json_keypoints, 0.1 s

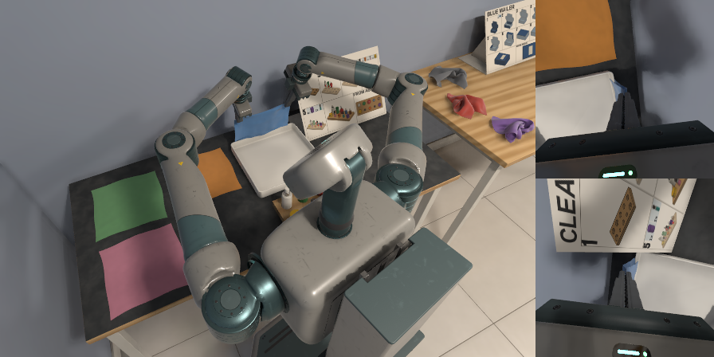R 709 -414 973, 42 0 -91, -89 18 -42, 2. L 750 -208 973, 39 -17 -90, 89 -18 42, 2. Base. Camera -184 315 1810, 55 -38 -75, -60 -80 -4
{"right": {"points": [658.1, -414.2, 1081.2, 719.1, -416.0, 977.2, 699.0, -411.9, 967.9]}, "left": {"points": [702.6, -187.6, 1081.8, 759.8, -209.5, 978.0, 739.9, -205.5, 968.6]}, "base": [0.0, 0.0, 0.000]}

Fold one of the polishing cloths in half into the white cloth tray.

{"right": {"points": [658.2, -414.1, 1081.1, 719.7, -415.9, 977.4, 698.6, -411.7, 967.5]}, "left": {"points": [702.7, -187.5, 1081.9, 760.6, -209.5, 978.4, 739.4, -205.3, 968.4]}, "base": [-0.1, -0.1, 0.000]}
